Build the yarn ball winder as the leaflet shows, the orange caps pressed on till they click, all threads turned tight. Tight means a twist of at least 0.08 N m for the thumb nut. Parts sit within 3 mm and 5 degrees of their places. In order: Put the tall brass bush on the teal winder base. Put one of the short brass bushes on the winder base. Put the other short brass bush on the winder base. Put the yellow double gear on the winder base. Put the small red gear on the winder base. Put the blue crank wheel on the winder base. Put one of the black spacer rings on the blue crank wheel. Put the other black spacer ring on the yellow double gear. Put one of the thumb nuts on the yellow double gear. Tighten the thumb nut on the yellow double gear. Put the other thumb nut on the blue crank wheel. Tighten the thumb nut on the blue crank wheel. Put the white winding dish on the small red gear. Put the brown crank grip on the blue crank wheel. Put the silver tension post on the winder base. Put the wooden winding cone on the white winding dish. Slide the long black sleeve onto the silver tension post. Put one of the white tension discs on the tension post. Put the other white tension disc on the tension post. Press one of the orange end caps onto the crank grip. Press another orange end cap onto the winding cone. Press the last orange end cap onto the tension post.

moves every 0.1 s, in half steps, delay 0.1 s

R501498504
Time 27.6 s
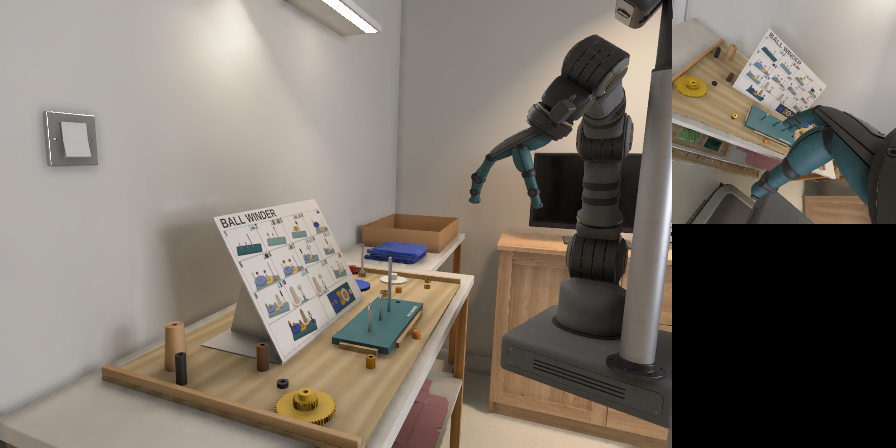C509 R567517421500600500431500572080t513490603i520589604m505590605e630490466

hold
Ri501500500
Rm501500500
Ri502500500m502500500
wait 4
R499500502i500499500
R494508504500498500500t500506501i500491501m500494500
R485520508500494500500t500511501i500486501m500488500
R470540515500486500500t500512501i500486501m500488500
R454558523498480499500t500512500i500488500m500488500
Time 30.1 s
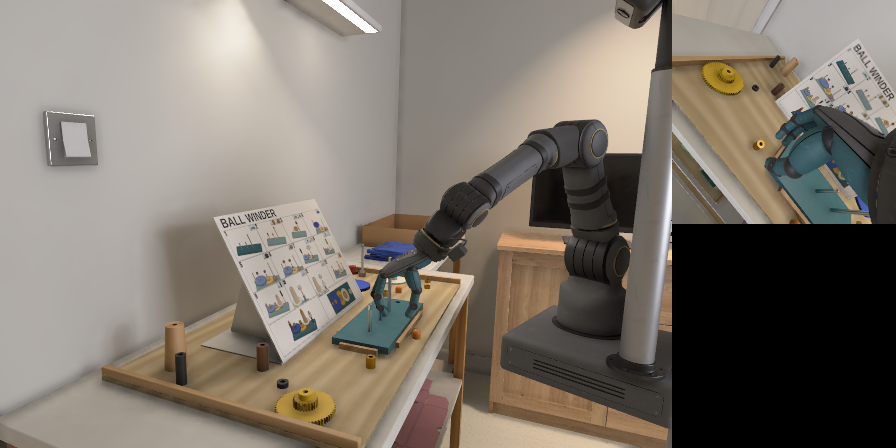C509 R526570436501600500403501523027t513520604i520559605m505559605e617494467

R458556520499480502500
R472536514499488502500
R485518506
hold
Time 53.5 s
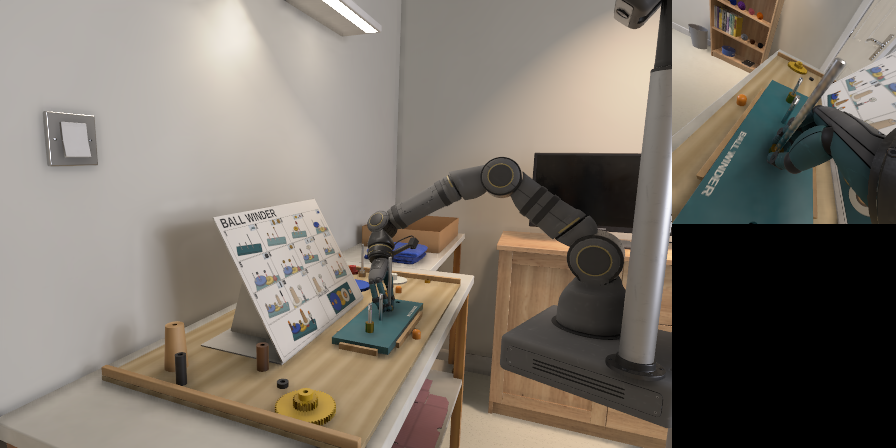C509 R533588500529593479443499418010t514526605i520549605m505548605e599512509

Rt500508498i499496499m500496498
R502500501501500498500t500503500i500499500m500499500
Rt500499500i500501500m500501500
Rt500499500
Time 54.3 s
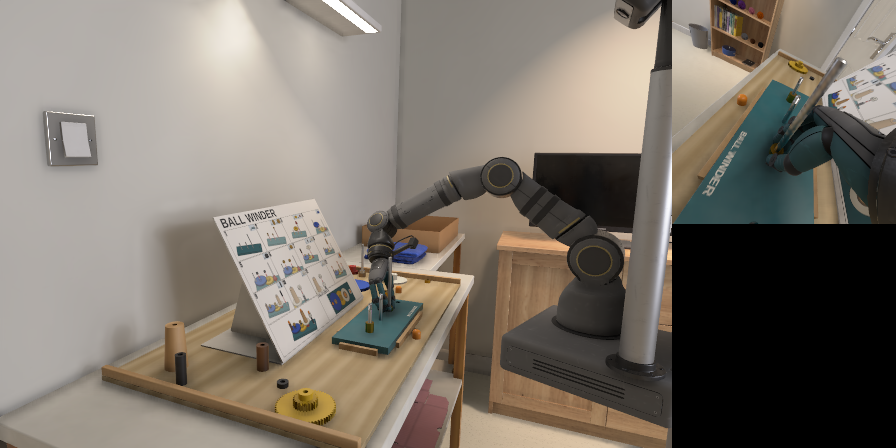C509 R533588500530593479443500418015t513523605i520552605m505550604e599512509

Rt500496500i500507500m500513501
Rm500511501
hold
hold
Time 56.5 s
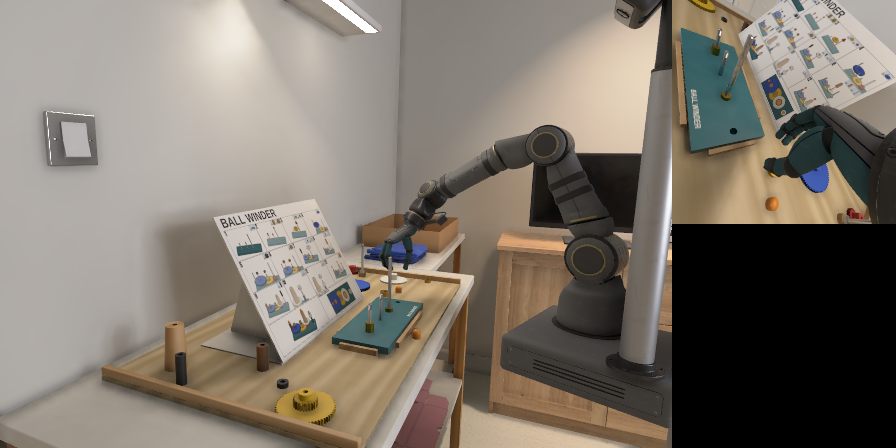C509 R544573536502599490402500481029t513518605i520560605m506560605e622494502

R579536611508520501500
R579536611509520499500
R579536611509520499500
R574532601506520500500
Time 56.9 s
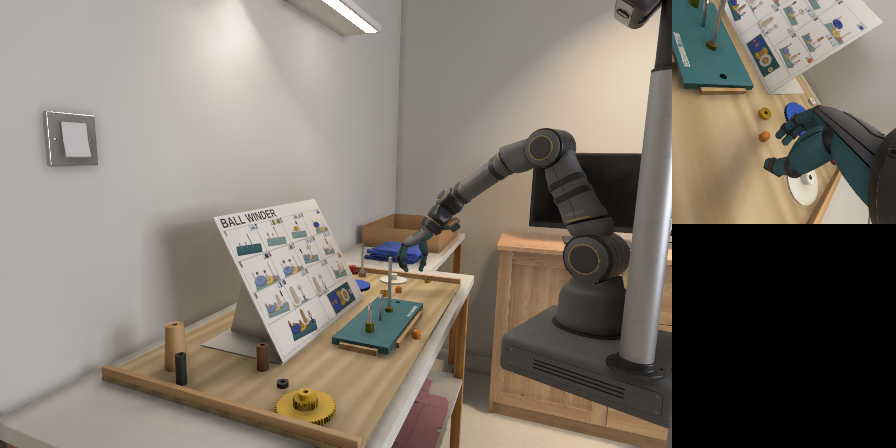C509 R559579557500600495400500495029t513518605i520560605m506560605e625495508

R564530587506518500500
R545520566506514500500
R530514544504508499500
R516506522502504501500
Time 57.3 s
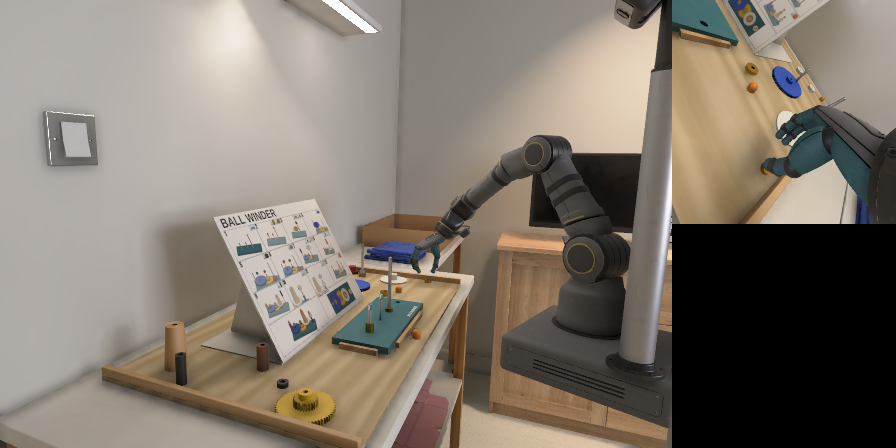C509 R571585574500600499400500506029t513518605i520560605m506560605e626499515

hold
hold
hold
hold
hold
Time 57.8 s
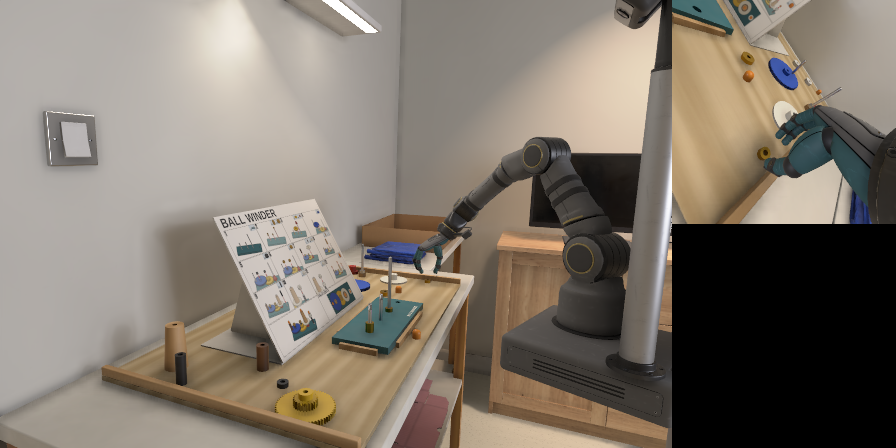C509 R573586577500600500400500508029t513518605i520560605m506560605e627499516

hold
R498500499
hold
hold
hold
Rt500499500i500501500m500501500
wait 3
R501510498
R501520498
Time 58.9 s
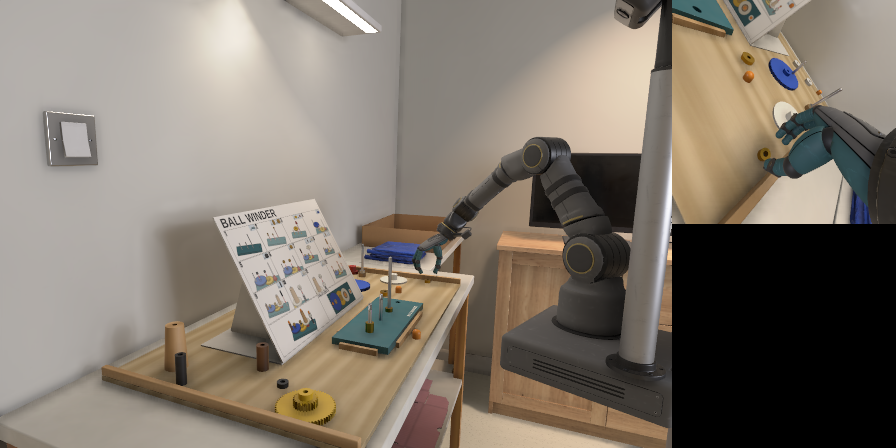C509 R572586576500600500400500508031t513517605i520561605m506561605e627499516

R501530498
R500530500
R500526500
R500520500e489508507
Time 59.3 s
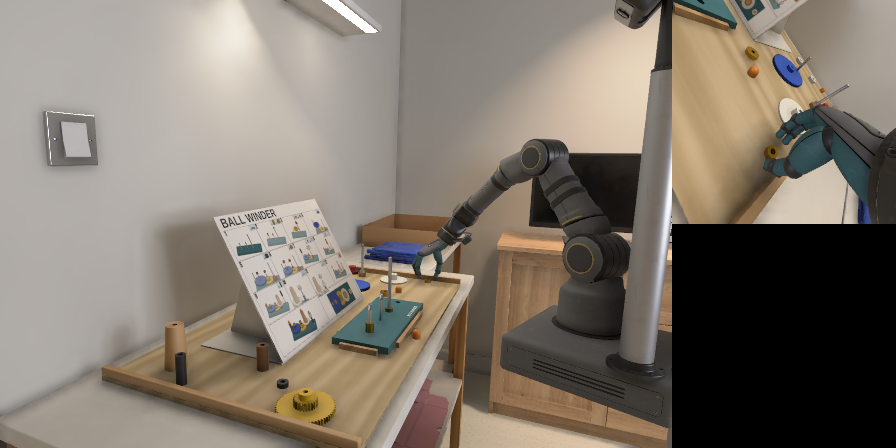C509 R573591576500600500400500508031t513517605i520561605m506561605e626501518

R499512502
hold
R500504500t500501500
hold
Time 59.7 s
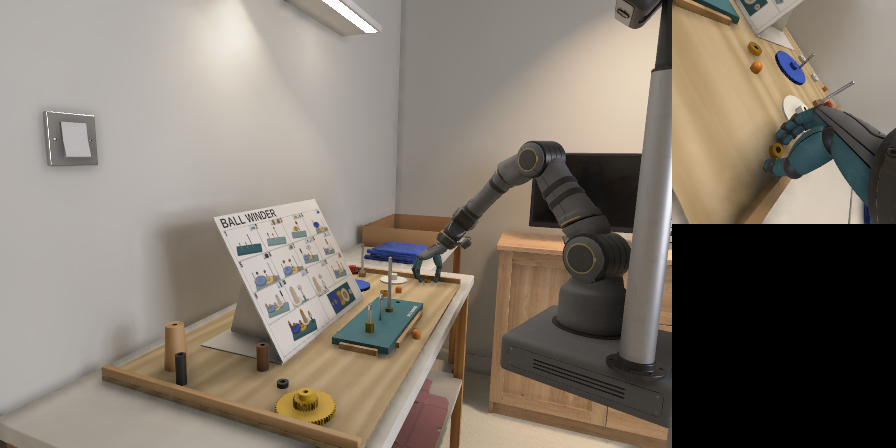C509 R572593576500600500400500508032t513517605i520561605m506561605e625501519

R500504500
Rt500504500i500498500m500497500
Rt500506500i500496500m500495500
R500502500i500496500
Rt500506500i500496500m500495500
R497502501t500507499i500496500m500495500
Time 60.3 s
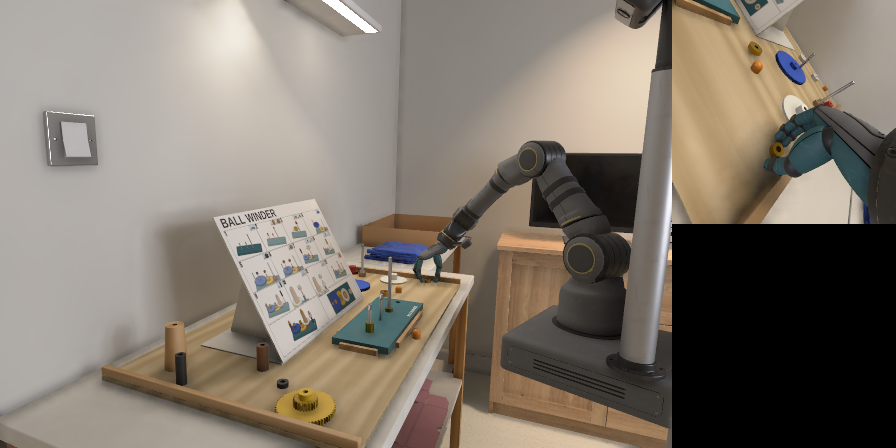C509 R573593576500600500400500508025t513519605i520558605m506557605e625501519

Rt500507499i500496500m500495500
Rt500507499i500496500m500495500
Rt500505500i500496500m500495500
Rt500504500i500496500m500495500
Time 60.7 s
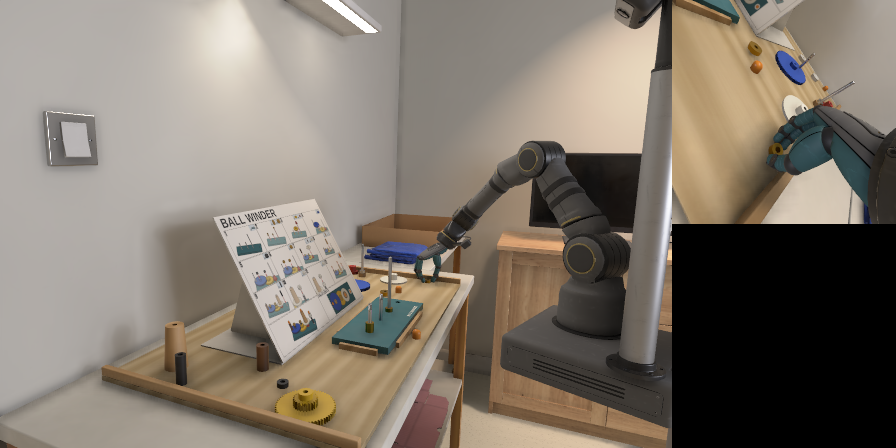C509 R572593576500600500400500508015t513524604i520553605m506551605e625501519

Rt500499500i500496500m500499500
Ri500495500
Rt500502499i500498500m500498499
Rt500507499m499496499
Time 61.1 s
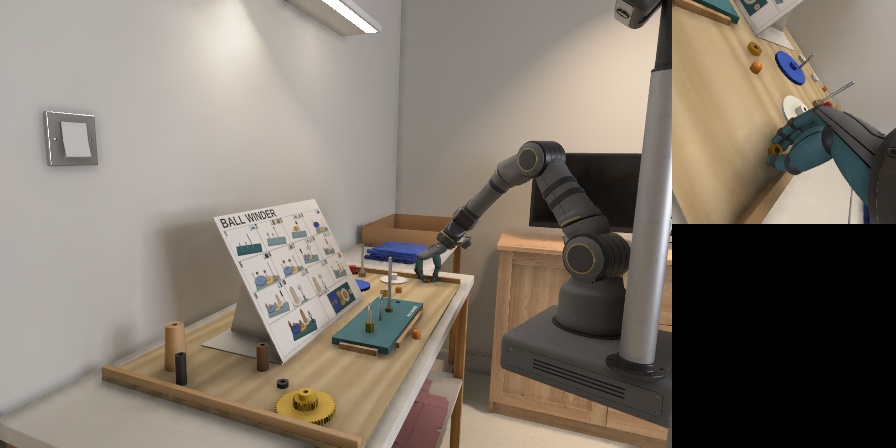C509 R572593576500600500400500508013t513524605i521549606m506550606e625501519

Rt501512497i499498498m499495498
Rt501514496i499496498m499494497
hold
hold
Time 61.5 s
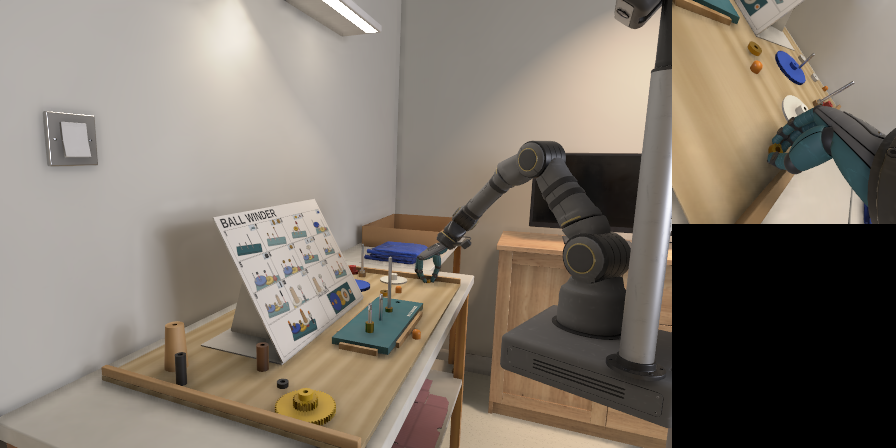C509 R572593576500600500400500508010t513526604i520549605m505548605e625501519

R500490500t500511497m500494498
R499476497500498500500
R494462481500486500500
R487456458500468500500
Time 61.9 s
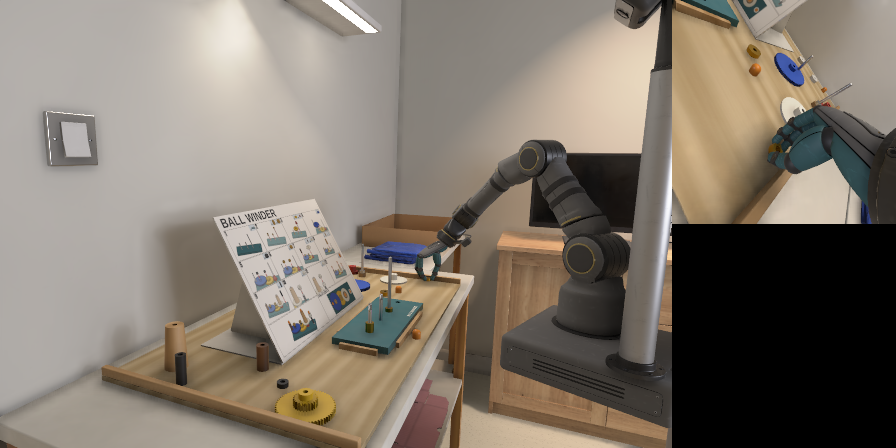C509 R572590576500600500400500507009t513527604i521549605m505549606e625501518

R477456429500448500500
R471458410500432500500
R468462399500422500500
R468464394498420499500
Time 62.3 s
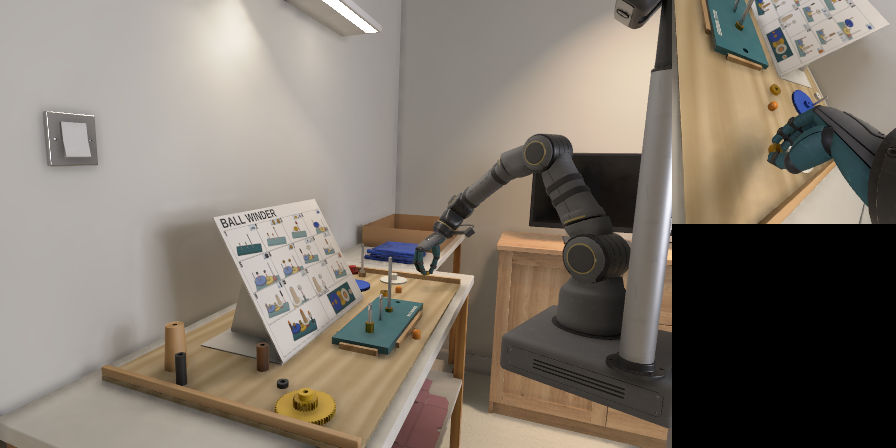C509 R568583562500600500404500473009t513527604i521549605m505549606e626498513

R471466404498426499500
R475470418498438499500
R480478439498454499500
R488488460498470499500
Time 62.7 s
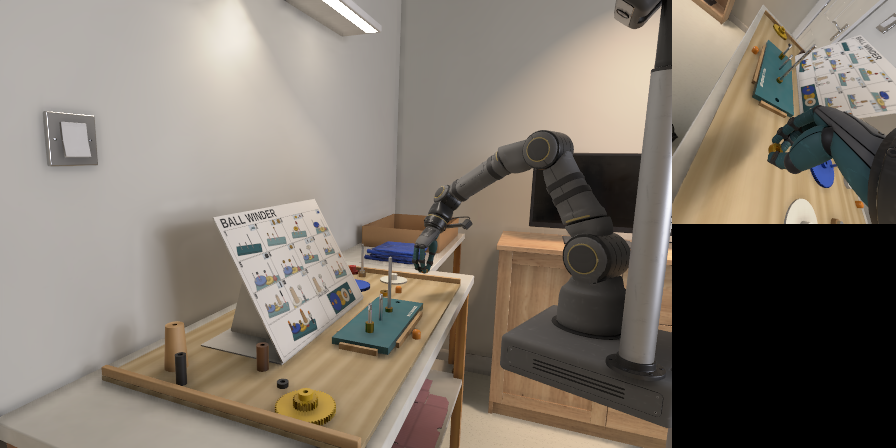C509 R563577545500600500425500434009t513527604i521549605m505549606e625496510

R494494481500484500500
hold
hold
hold
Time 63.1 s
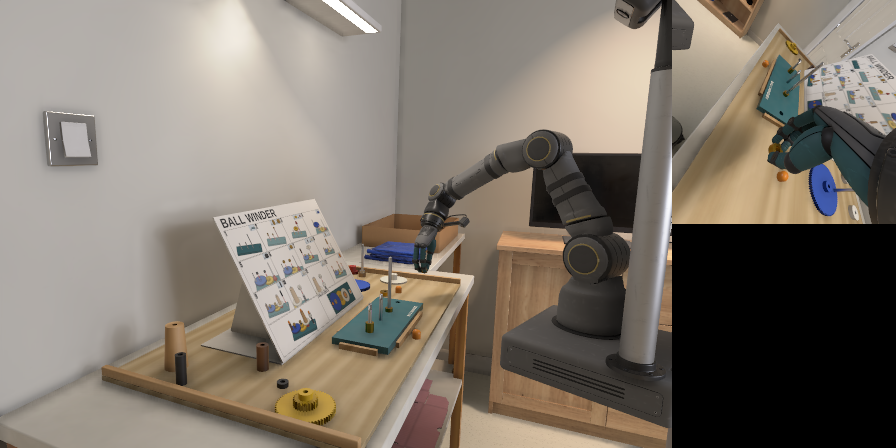C509 R562575541500600500432500427009t513527604i521549605m505549606e624496509

B501500501
B504499509
B512498524
B520498540
R499502504498500499500t499510497i498495498m500493497 B528498554
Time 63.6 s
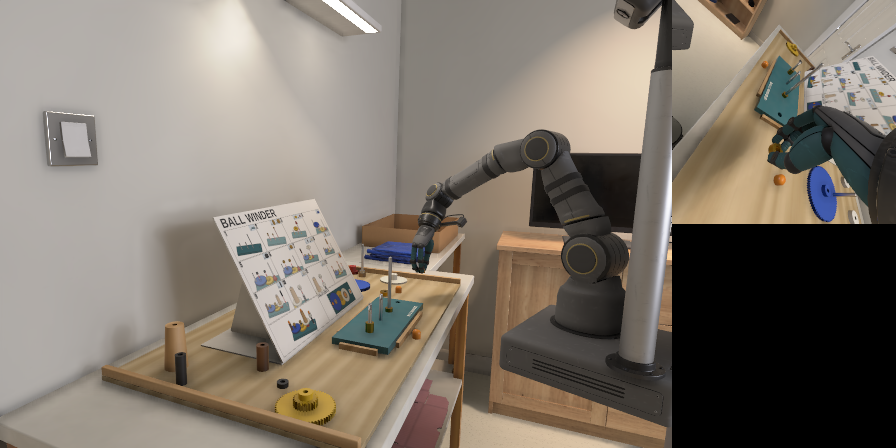C509 R559575540500600500434500425009t513527604i521549605m505549606e622496510

B532497564
R499500502 B535497569
B534497568
B532497562
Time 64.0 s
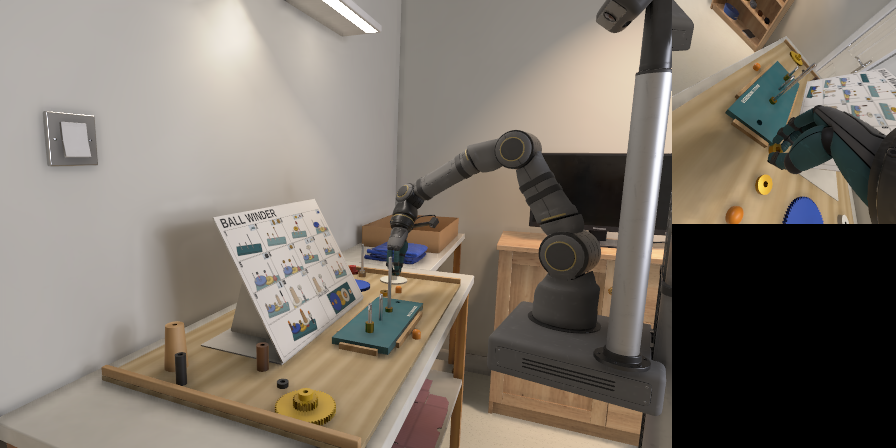C509 R540575532500600500449500414010t513527604i520549605m505549606e607496514

B526497553
B519498539
B511499522
hold
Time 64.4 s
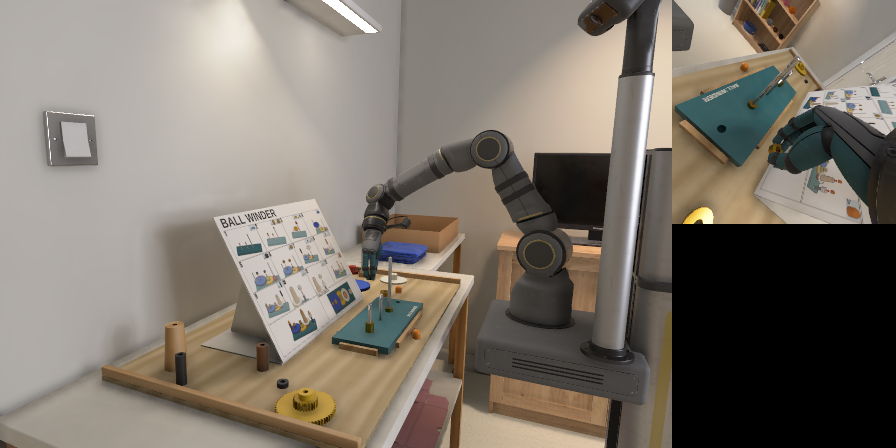C509 R524576523500600500463500407010t513527604i520549605m505549606e593496515

hold
hold
R502496488500496500500 B500500500
R503490472500492500500
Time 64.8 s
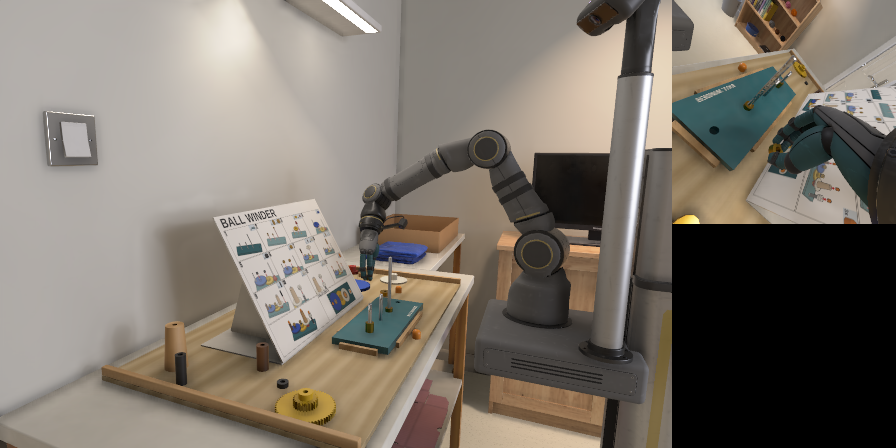C509 R523575522500600500464500407010t513527604i520549605m505549606e592496514

R505482441500486500500
R510474415500478500500
R510470400500460500500
R510472400500440500500
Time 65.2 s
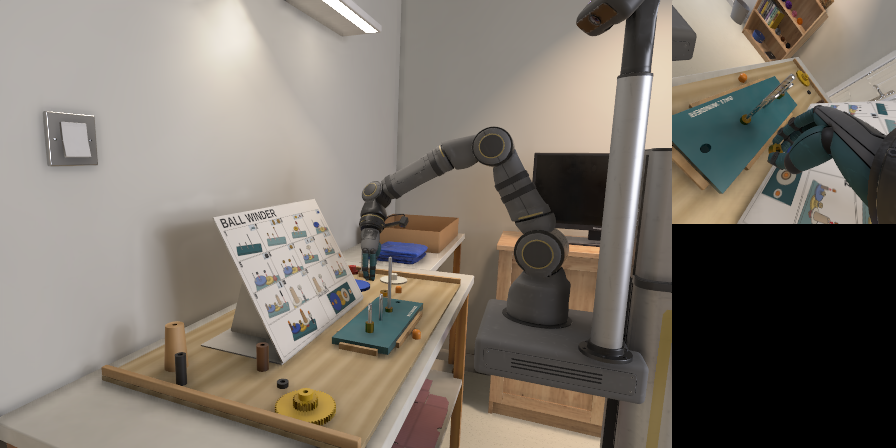C509 R524573512500600500472500404010t513527604i520549605m505549606e594494511

R508474406500426500500
R508478412500420500500
R509484423498424499500
R506496437498436499500
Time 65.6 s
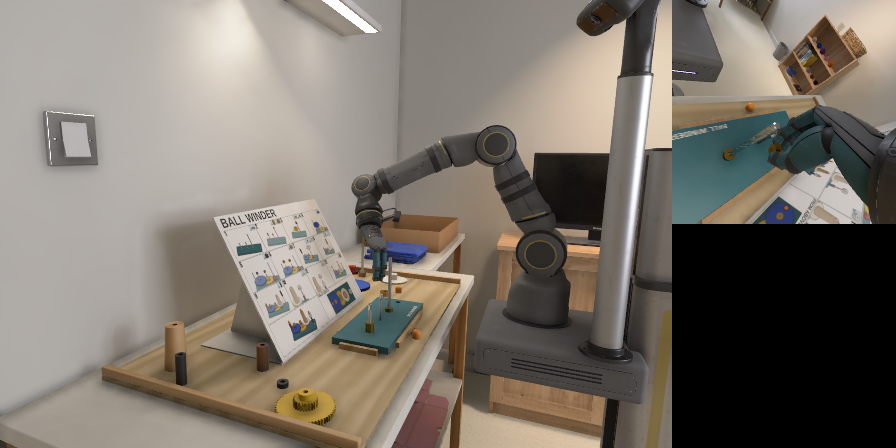C509 R526568494500600500514500401010t513527604i520549605m505549606e591494507

R504512461500460500500
R501524484
R501520498
hold
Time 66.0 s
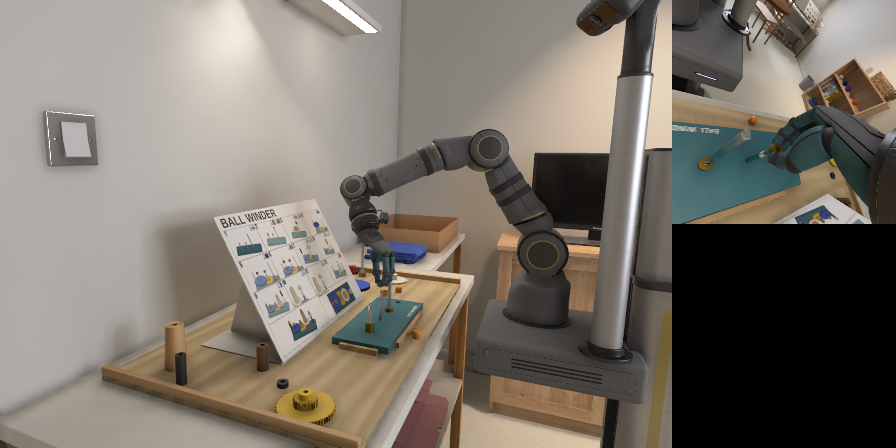C509 R527569485500600500543501410010t513527604i520549605m505549606e586497506

hold
hold
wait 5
R502502501
R504504501
